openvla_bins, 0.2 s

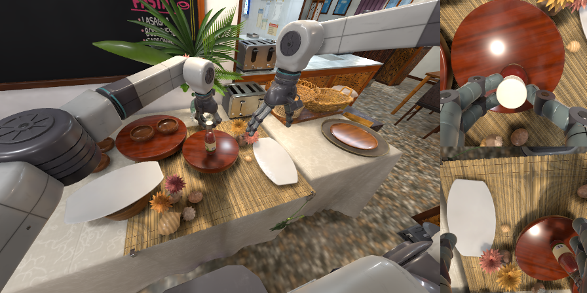R 168 -67 493, -3 72 70, -95 19 -24, 126, tips 0 -75 146, 12 74 147, -12 74 147. L -47 -98 645, 6 54 84, 92 29 -25, 22, tips 0 20 144, 12 -19 146, -12 -19 146. Camera 636, 3 -72 -70

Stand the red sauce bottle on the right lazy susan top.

128 128 128 128 128 128 255 128 128 128 128 128 128 128 128 128 128 129 129 128 128 128 14 128 128 128 128 128 128 128 128 128
